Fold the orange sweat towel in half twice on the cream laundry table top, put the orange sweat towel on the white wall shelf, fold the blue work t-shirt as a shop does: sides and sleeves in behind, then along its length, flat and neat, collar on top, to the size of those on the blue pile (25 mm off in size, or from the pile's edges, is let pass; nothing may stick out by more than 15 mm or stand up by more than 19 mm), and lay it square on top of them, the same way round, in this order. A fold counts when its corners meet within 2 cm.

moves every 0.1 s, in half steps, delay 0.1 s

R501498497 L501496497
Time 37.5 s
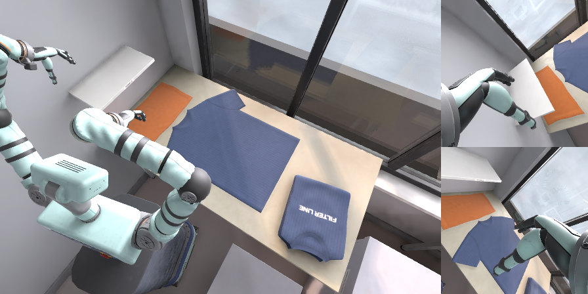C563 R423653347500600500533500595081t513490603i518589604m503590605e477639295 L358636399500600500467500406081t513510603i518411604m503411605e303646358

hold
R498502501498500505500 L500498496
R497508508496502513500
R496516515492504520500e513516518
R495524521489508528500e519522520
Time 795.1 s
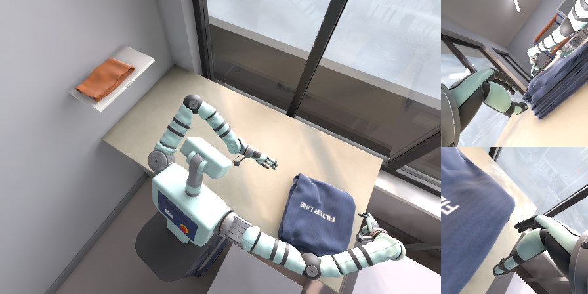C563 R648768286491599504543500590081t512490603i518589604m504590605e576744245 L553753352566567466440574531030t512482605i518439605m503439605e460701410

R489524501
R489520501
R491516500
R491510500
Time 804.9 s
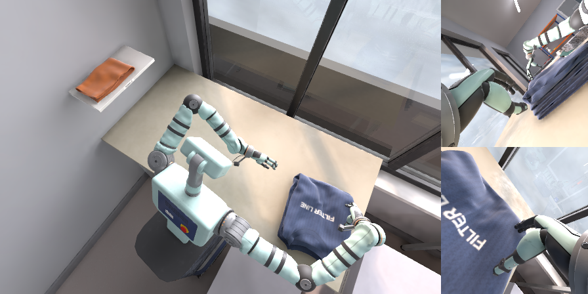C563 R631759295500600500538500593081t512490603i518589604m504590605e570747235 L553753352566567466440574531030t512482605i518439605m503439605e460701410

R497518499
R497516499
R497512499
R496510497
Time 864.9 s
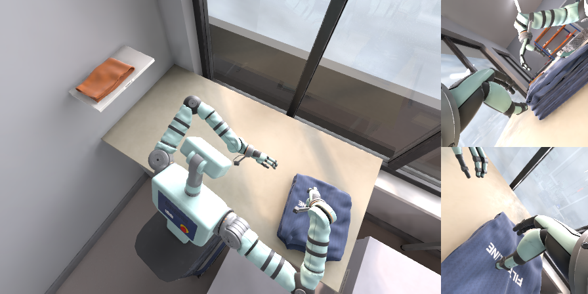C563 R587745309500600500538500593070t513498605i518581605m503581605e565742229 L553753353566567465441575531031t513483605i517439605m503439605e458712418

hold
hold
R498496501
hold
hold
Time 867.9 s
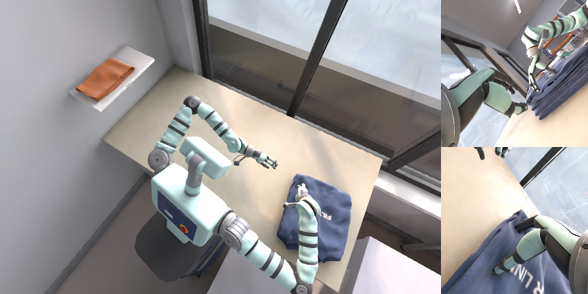C563 R583767320500600500534500594081t513490603i518588604m504588605e565748229 L553753353566567465441575530031t513483605i517439605m503439605e458712418

R501500497
R501500497
R501500497m499500500
R502500499
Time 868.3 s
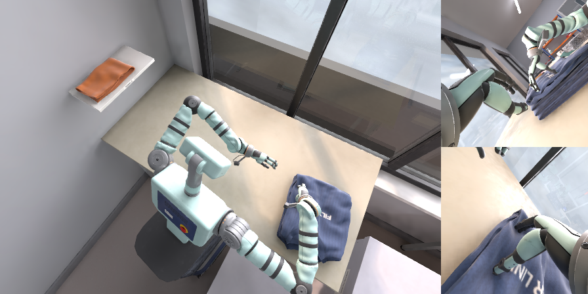C563 R584767319500600500534500594081t513490604i518588604m504589605e565749229 L553753353566567465441575530031t513483605i517439605m503439605e458712418

R504500498
R501500497m499500501
Rt498500500i500499500
R499500498t498500499i500498500
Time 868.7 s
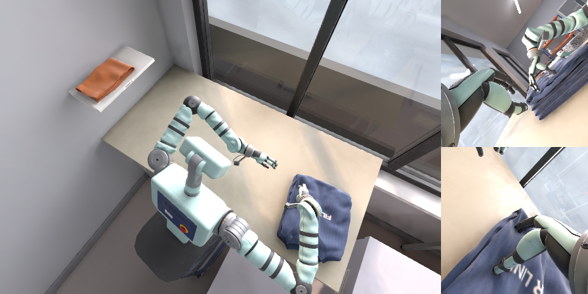C563 R584767319500600500534500594081t514490604i518588604m504589606e565749229 L553753353566567465441575531031t513483605i517439605m503439605e458712418

Ri500497501
R499502498i500496501
Ri500495502m498500500
Rt499502500i500495501
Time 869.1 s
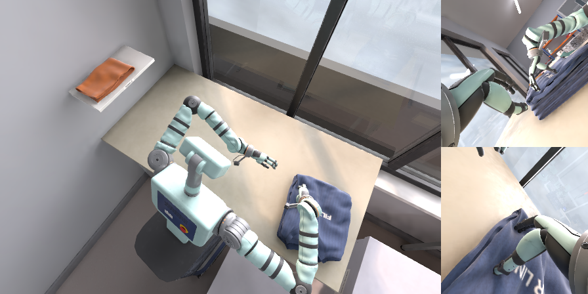C563 R584768319500600500534500594081t513490603i518585605m504589606e565749229 L553753353566567465441575531031t513483605i517439605m503439605e458712418

Rt499503501i500495501
Rt499504501i500495501
Rt499505501i500496501m499499500
Rt500505501i500496501
Ri500496501
Rt500502500i500496501
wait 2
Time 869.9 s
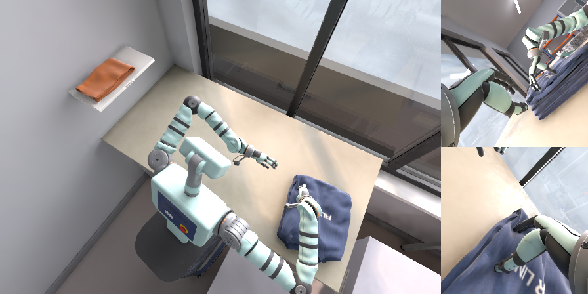C563 R584768319500600500534500594078t513494603i517580606m503589605e565749229 L553753353566567465441575531031t513483605i517439605m503439605e458712418

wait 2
R499486498t500506503m499497500
R499472498498502501500t500504502i500499500m500495500
R496466497i500501499m500495500 L497496499
R496460496500502500500t500501499m501495500
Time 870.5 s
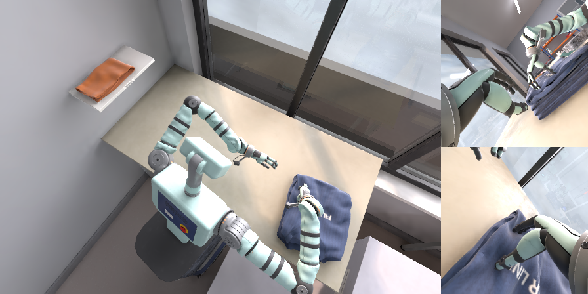C563 R585764319500600500534500594071t513498605i517578607m503585605e565747229 L553754353566567465441575531031t513483605i517439605m503439605e458712418

R496458493t500503500m500499500
R499458489500502500500t500511501i500495501m500496501
R501460484t500501500i501500500m500498500
R502462481500502500500t500505500i500497500m500497500
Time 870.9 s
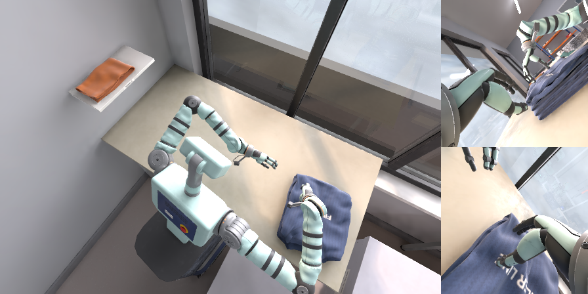C563 R585756317500600500536500593063t513504606i517577606m503581606e566744230 L553753353566567465441575531031t513483605i517439605m503439605e458712418

R503464479500504500500t500494499i500503499m500500499
R504464476i500503499m500501500
R503468474500502500500
R502474477
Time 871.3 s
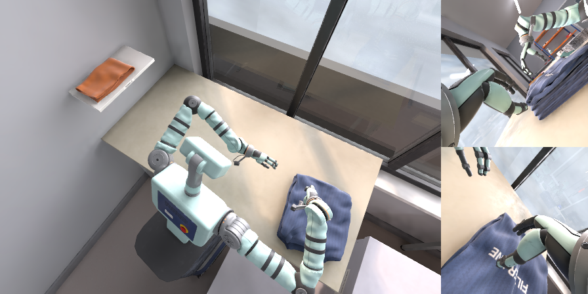C563 R586748312500600500537500593068t513500605i518580605m503580605e565742229 L553753353566567465441575531031t513483605i517439605m503439605e458712418

R500484487
hold
R497496499
hold
R494496501t500502500i500497500m500497500
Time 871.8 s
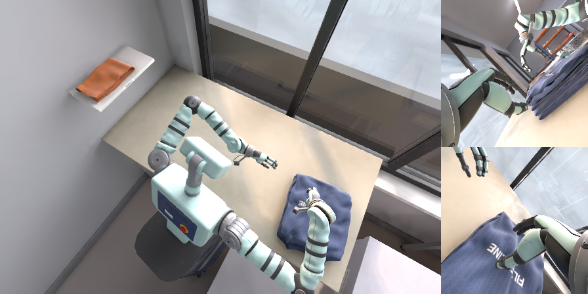C563 R587746310500600500538500593069t513498605i518580605m503581605e565742228 L553753353566567465441575530031t513483605i517439605m503439605e458712418

R480498510497500499500t500504500i500494500m500495500
R465500520495498498500t500504500m500495500e509482513
R458502523493496499500t500504500i500494500m500495500e510478515
R456504524494496501500t500504500m500495500e509478513
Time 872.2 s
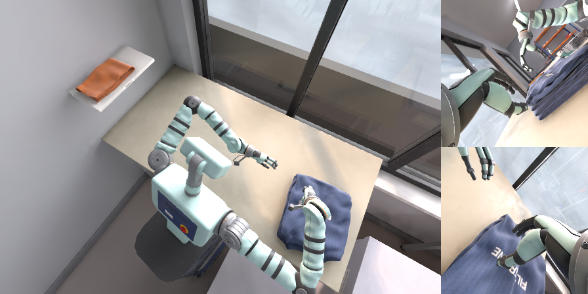C563 R582747312500600497537503593060t513502605i518575605m503576605e565740229 L553753353566567465441575531031t513483605i517439605m503439605e458712418

R456506524494496501500t500504500
R459510521493496499500t500502500i500498500m500499500
R462514519493496499500t500507500i500494500m500498500
R466516517493496499500t500501500i500499500m500499500
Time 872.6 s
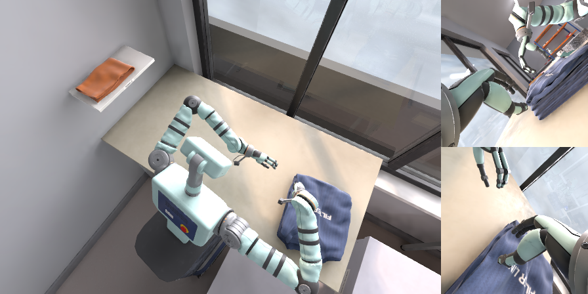C563 R573749317501600491534508594053t513506605i518571605m503572605e567735232 L553753353566567465441575531031t513483605i517439605m503439605e458712418

R469522513496496500500i500502500
R474528511
R478536509500498500500
R480544505
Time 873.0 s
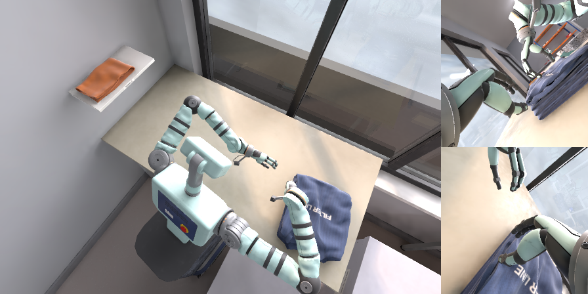C563 R567756320502599488532511594051t513507605i518571605m503571605e568732234 L553753353566567465441575530031t513483605i517439605m503439605e458712418

R486546503
R491544500
R496542500
R497538499
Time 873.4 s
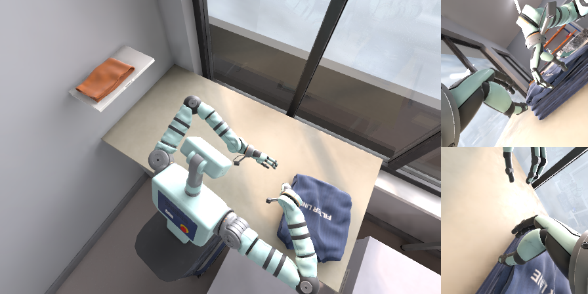C563 R565767321502599488532511594052t513507605i518571605m503571605e567735232 L553753353566567465441575531031t513483605i517439605m503439605e458712418

R499534498
R501528497
R504510496
R510492493
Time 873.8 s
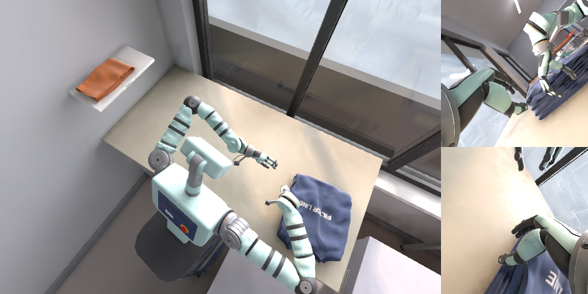C563 R566774321501599488531511594052t513507605i518571605m503571605e567738231 L553753353566567465441575531031t513483605i517439605m503439605e458712418

R513486494
R513486494
R513486494
R513486494
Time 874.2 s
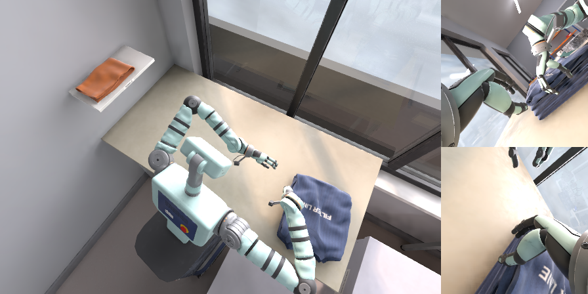C563 R569772319501599488531511594052t513507605i518571605m503571605e566740230 L553753353566567465441575531031t513483605i517439605m503439605e458712418

R512488492
R513488491
R514488493
R514490493
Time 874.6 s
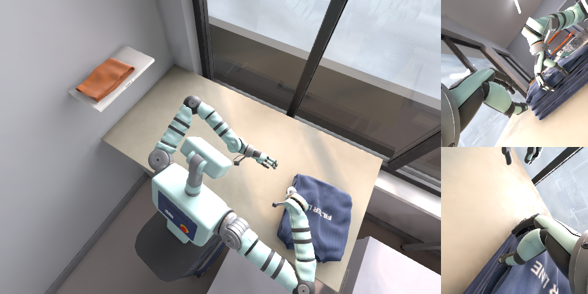C563 R573770318501599488531511594052t513507605i518571605m504571605e565741229 L553753353566567465441575530031t513483605i517439605m503439605e458712418

R516492492m499501500
R514494493
R508496494
hold
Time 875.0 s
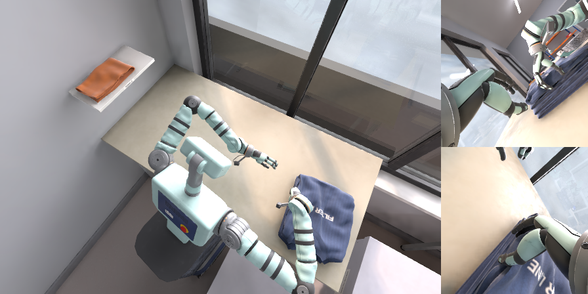C563 R576769317501599488531511594052t513507605i518571605m503572605e565742228 L553753353566567465441575530031t513483605i517439605m503439605e458712418

hold
hold
R485496505t500497500i500503500m500503500
R472494512t500491500i500509500m500510500
R468490512
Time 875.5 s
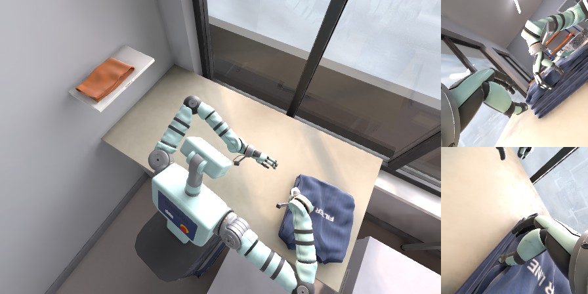C563 R575769317502599488532511594053t513507605i518572605m503573605e565742229 L553753353566567465441575531031t513483605i517439605m503439605e458712418

R466484512498500501500m500505500
R470476511
R477468507
R489462501
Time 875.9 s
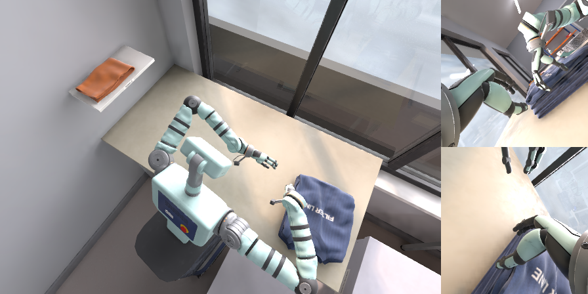C563 R569766320502599487532512594069t513498605i518580605m503581605e567736231 L553753353566567465441575531031t513483605i517439605m503439605e458712418

R498456496
R504452494
R507452492
R509460491502502499500
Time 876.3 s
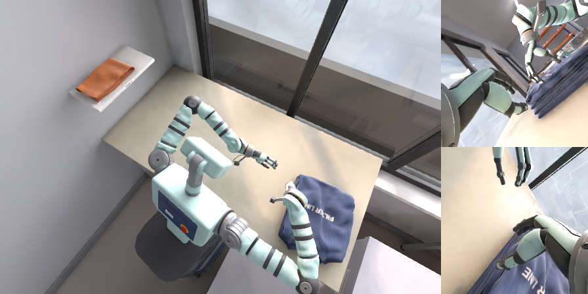C563 R568757319501599488532511594070t513498605i518580605m503581605e567733233 L553753353566567465441575531031t513483605i517439605m503439605e458712418

R513468489504504500500
R518472487507504501500
R523474484506504499500
R527478482506504499500
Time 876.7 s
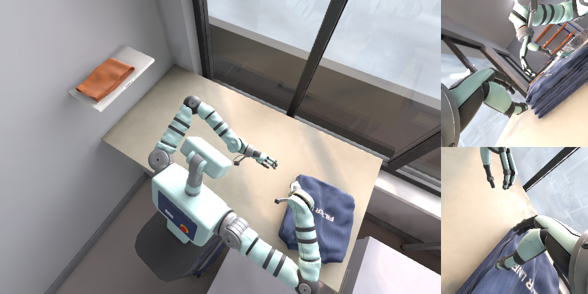C563 R573750317501600492534508594070t513498605i518580605m503581605e567735231 L553753353566567465441575530031t513483605i517439605m503439605e458712418

R529480481506504499500
R532484479507504501500
R534486479504504500500
R533490481504504500500
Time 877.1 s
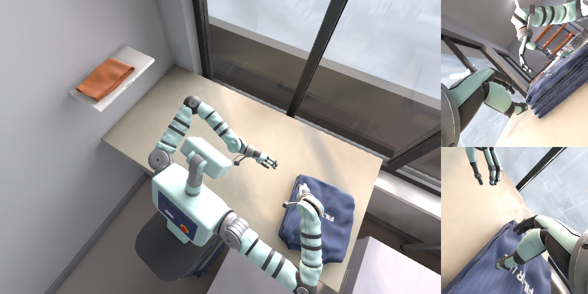C563 R579747313500600496536503593070t513498605i518580605m503581605e566739230 L553753353566567465441575531031t513483605i517439605m503439605e458712418

R530494483504502500500
R517496489
hold
hold
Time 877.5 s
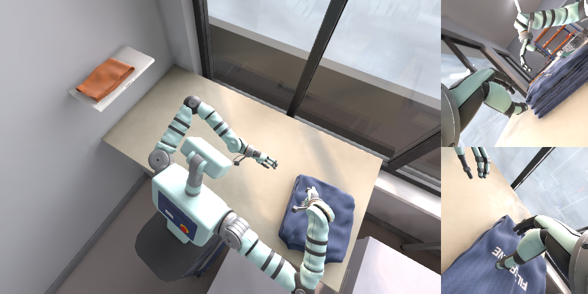C563 R586746310499600499538501593070t513498605i518580605m503581605e565742229 L553753353566567465441575531031t513483605i517439605m503439605e458712418

hold
R515496490t500504500i500496500m500496500
R534496483502502499500m500499500
R547496479t500501500i500498500m500499500
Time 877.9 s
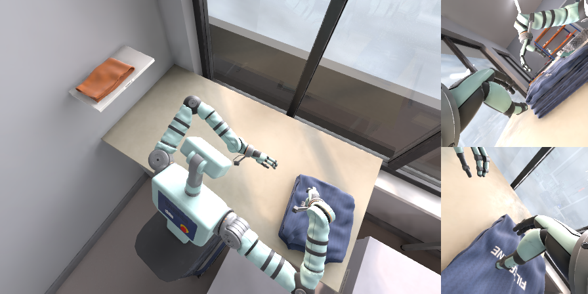C563 R587746309500600499538501593068t513499605i518579605m503580605e565742229 L553753353566567465441575530031t513483605i517439605m503439605e458712418

R555496475t500502500i500498500m500498500
R560496472499502498500t500508501i500494501m500496500
R564496472t500501500i500499500m500499500
R570494470499502498500i500502500m500499500
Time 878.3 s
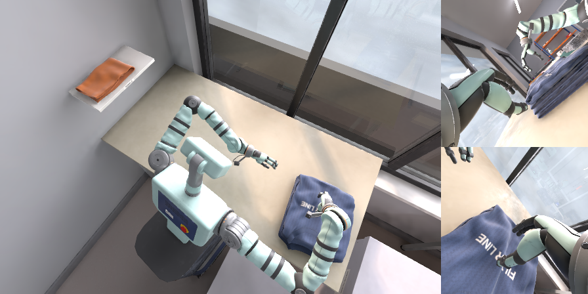C563 R600746304499600500539500592060t513503605i518575605m503577605e565743229 L553753353566567465441575531031t513483605i517439605m503439605e458712418

R573494468
R575496467501502497500
R577496466501504497500
R575496467
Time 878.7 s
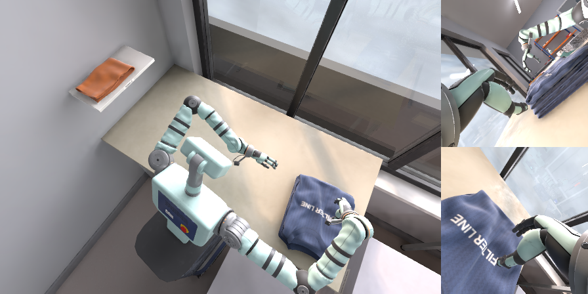C563 R619746296499600500540500592061t513502605i518577606m503576605e568740232 L553753353566567465441575530031t513483605i517439605m503439605e458712418

R573496468
R572496469
R566494471499504498500
R557494476
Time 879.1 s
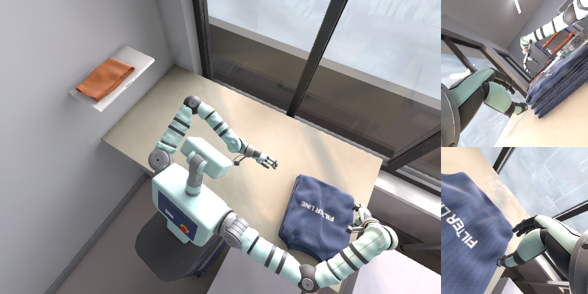C563 R634746290499600500541500591061t513502605i518577606m503576605e570734237 L553753353566567466441575530031t513483605i517439605m503439605e458712418

R548496480
R538492472500504496500e504450530
R527490473e512496523
R517494489
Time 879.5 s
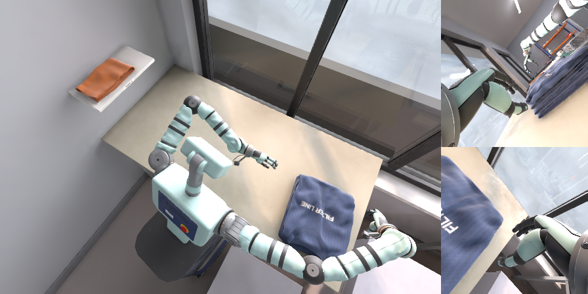C563 R646746285499600500543500590061t513502605i518577606m503576605e571722244 L553753353566567466441575530031t513483605i517439605m503439605e458712418

R513496498
R511496499499500498500
hold
hold
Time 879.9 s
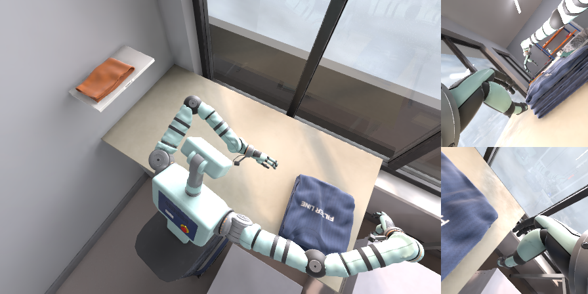C563 R651745283500600501543499590061t513502605i518577606m503576605e576727249 L553753353566567465441574531031t513483605i517439605m503439605e458712418

R495496498
hold
hold
hold
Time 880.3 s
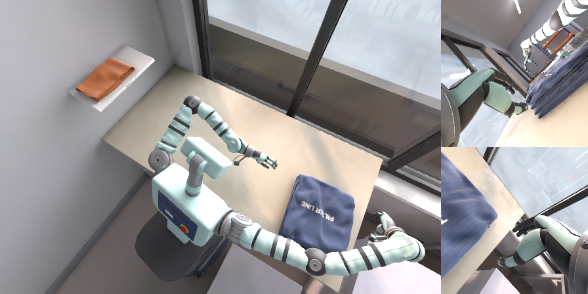C563 R651745283500600500543500590061t513502605i518577606m503576605e576727249 L553753353566567465441575530031t513483605i517439605m503439605e458712418

hold
R493498499
R491498500
R493498499
hold
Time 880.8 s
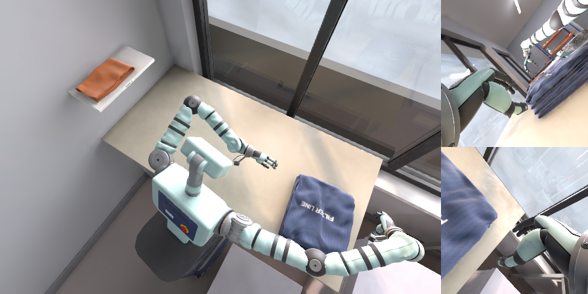C563 R651745284500600500543499590061t513502605i518577606m503576605e576727249 L553753353566567465441575531031t513483605i517439605m503439605e458712418

hold
R492498502t500499500
R482498513t500503500i500496500m500495500
R473498527e488496481
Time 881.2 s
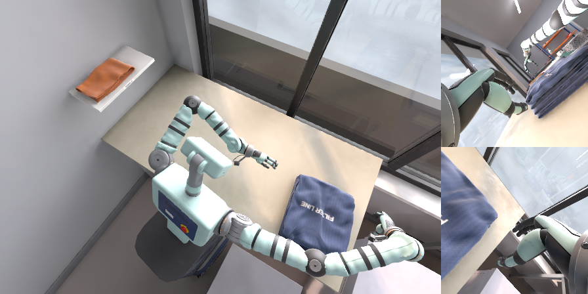C563 R650746284500600500543500590062t513502605i518577606m503576605e575727248 L553753353566567465441575530031t513483605i517439605m503439605e458712418

R469502536i500496500m500496500e491502482
R466506539t500503500i500497500e495510485
R465510538t499500500i500500499e497522486
R468512534500498500500t500505500i500497500m500497500e503524492
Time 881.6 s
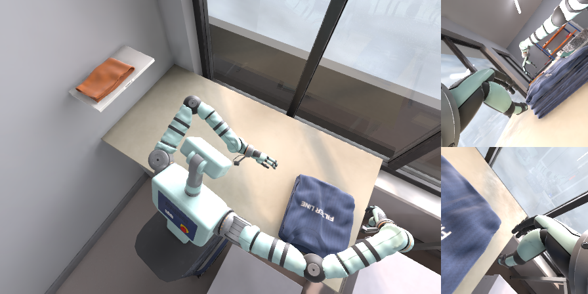C563 R645747291501600500543500590054t513505605i518572605m503571605e573726244 L553753353566567465441575531031t513483605i517439605m503439605e458712418

R471514532t500501500i500499500m500499500e502516495
R472518529t500502500i500497501m500499500
R476520523i500501500m500501500
R482522518i500501500
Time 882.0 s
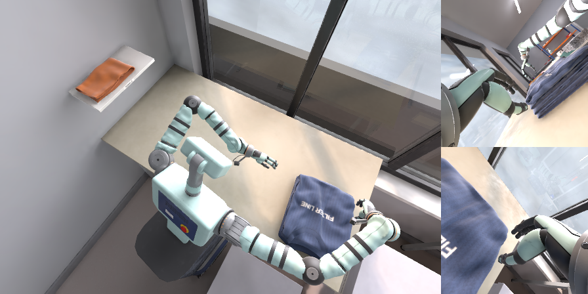C563 R640751299501600499542500591050t513508605i518570605m503570605e573731242 L553753353566567465441575531031t513483605i517439605m503439605e458712418

R487526513
R490528512
R490532507
R491534504
